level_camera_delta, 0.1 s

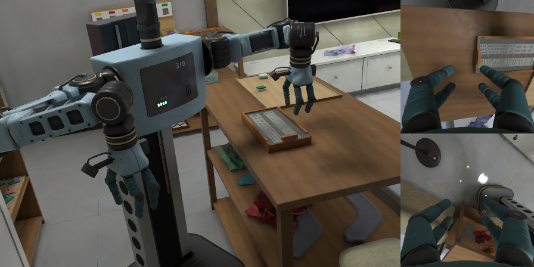R -187 459 688, 1 100 0, -70 0 72, 56, tips 19 -36 131, 19 36 131, -19 36 131, -19 -36 131. L 248 465 1135, -3 99 14, -21 -14 97, 44, tips 19 30 131, 19 -30 131, -19 -30 131, -19 30 131. Base. Camera 648, -5 42 91, 99 11 0

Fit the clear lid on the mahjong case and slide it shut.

done
